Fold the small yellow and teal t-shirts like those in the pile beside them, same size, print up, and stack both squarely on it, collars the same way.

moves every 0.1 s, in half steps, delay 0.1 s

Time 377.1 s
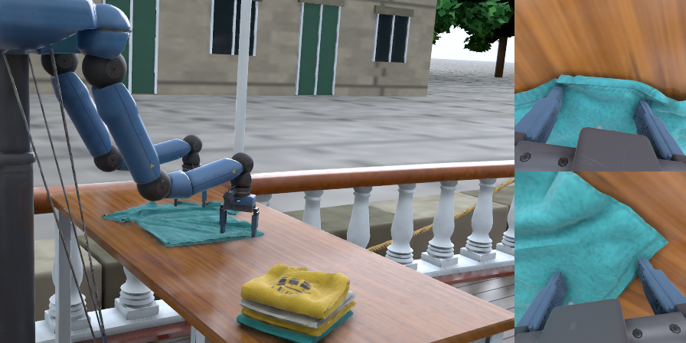C512 R491660744500600500597500476094e428611695 L443660826500600500600500500094e376610784

L485504513
hold
hold
hold
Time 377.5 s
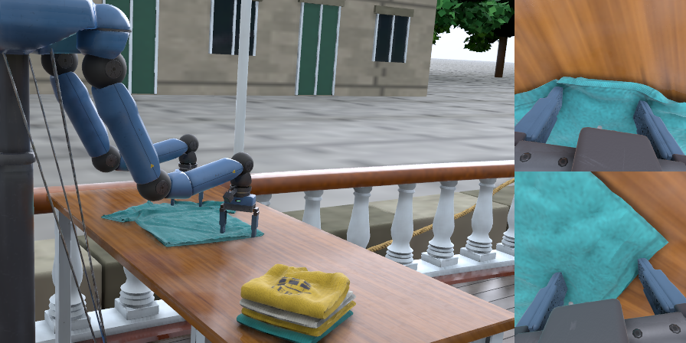C512 R491660744500600500597500475094e428611695 L440660828500600500600500504094e374611784

hold
R500494502500500500497 L498494500500500500497
R500482502 L498484500
R500476500 L498476500
R500474500500498500489 L502474500502500500492
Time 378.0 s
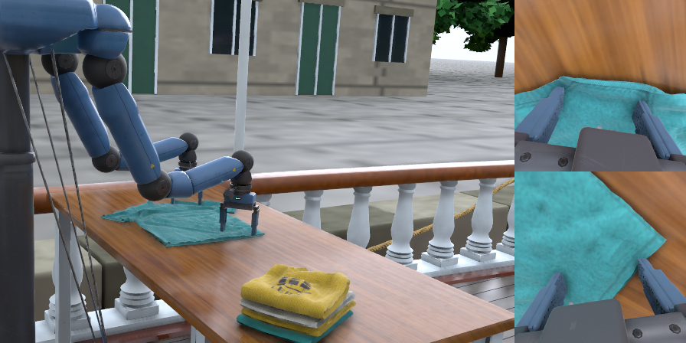C512 R491658744500600500597500476091e429611695 L440658828500600500600500504091e374611784

R506476500500490500500 L518476497502502500500
R514478503500482498492 L535480495500504500492
R518480503500480498500 L543480493500506500500
R518482503500478498492 L545482494502506498493
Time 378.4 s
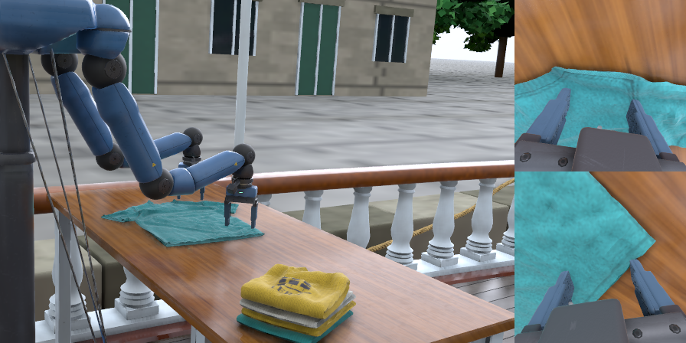C512 R493653744501600500599499485075e430610696 L445653827500600500600500502075e377609785

R516492503500474500500 L551492492502506498500
R518500503500472500492 L557500490500506500492
R520502504500472500500 L559502489498508500500
R520504504500472500493 L561504491500508500492
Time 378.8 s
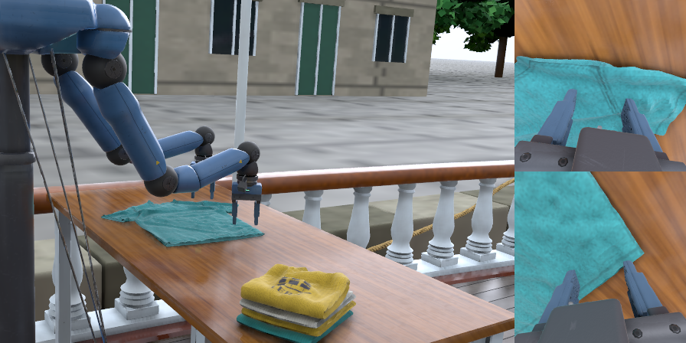C512 R497651745501600500600499505059e433608697 L457652825500600501600500497060e386604787

R518506503500470500500 L561506489500508500500
R518504503500470500492 L559504489500506500492
R518504503500472500500 L559502489500506500500
R518504503500472500492 L559502489500508500492
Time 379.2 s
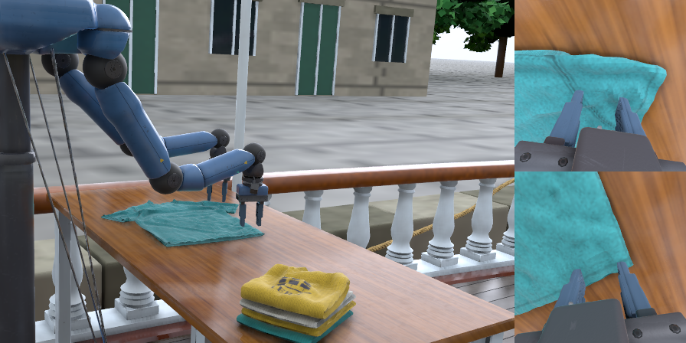C512 R501653746501600500596499527044e436606699 L470653823500600501600500492044e396596789

R520502504500472500500 L561504489500508500500
R518502503498474502500 L557504490500506500500
R510502503500484500500 L535500495500504500500
R502502500500494500500
